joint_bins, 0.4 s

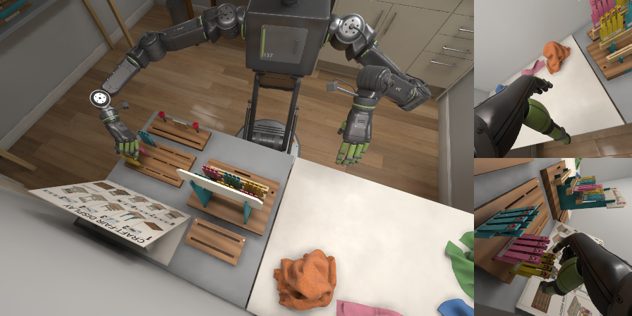R joints 60 69 -65 52 134 -60 -131, 554 -542 112, 63 -12 -77, 17 99 -1, 45, tips 15 6 124, 15 88 126, 7 43 75, -10 40 66, -21 39 59. L joints 52 56 -31 129 57 -102 50, 435 249 236, 0 0 -100, -100 0 0, 96, tips 15 12 123, 21 -106 124, 4 -106 125, -13 -107 122, -28 -104 102. Torso joints 416. Base. Camera 870 13 876, -45 -13 -88, -21 98 -3

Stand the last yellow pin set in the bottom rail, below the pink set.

127 127 128 127 129 129 127 100 128 133 128 128 124 128 128 128 128 128 128 128 128 128 128 128 128 128 128 128 128 128 255 128 128 128 128 128 128 128 128 128 128 128 128 128 128 128 128 128 128 128
